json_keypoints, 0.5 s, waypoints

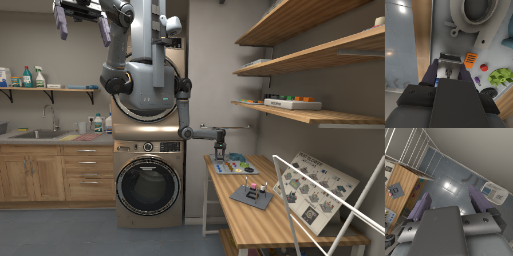R 507 -500 1645, 43 0 -90, 0 -100 0, 94. L 118 609 958, 0 0 -100, 64 77 0, 50. Base. Camera 1111 -683 1515, -71 68 -19, 69 72 3
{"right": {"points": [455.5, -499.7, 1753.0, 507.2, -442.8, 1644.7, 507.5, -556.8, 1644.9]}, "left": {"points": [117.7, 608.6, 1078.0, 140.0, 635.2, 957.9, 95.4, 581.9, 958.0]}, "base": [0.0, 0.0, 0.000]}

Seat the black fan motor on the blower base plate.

{"right": {"points": [455.7, -499.7, 1753.1, 507.4, -442.8, 1644.8, 507.7, -556.8, 1645.0]}, "left": {"points": [287.5, 510.7, 1128.7, 306.8, 533.2, 1008.6, 268.4, 487.4, 1008.7]}, "base": [0.3, 0.1, 0.000]}
